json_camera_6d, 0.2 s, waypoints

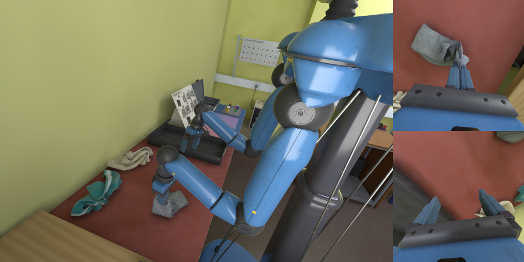R -42 92 1082, -30 90 33, -61 8 -79, 93. L -133 274 782, -16 85 51, -43 41 -81, 6. Base. Camera 704, 14 -88 -45
{"right": {"position": [-0.042, 0.092, 1.082], "rotation": [0.733, 0.437, -0.520, -0.608, 0.081, -0.790], "gripper": 0.093}, "left": {"position": [-0.133, 0.274, 0.782], "rotation": [0.890, 0.345, -0.299, -0.429, 0.408, -0.806], "gripper": 0.006}, "base": [0.000, 0.000, 0.000]}

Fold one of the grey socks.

{"right": {"position": [-0.044, 0.079, 1.101], "rotation": [0.732, 0.444, -0.517, -0.609, 0.086, -0.788], "gripper": 0.093}, "left": {"position": [-0.118, 0.257, 0.808], "rotation": [0.833, 0.388, -0.394, -0.514, 0.279, -0.811], "gripper": 0.004}, "base": [0.000, 0.000, 0.000]}
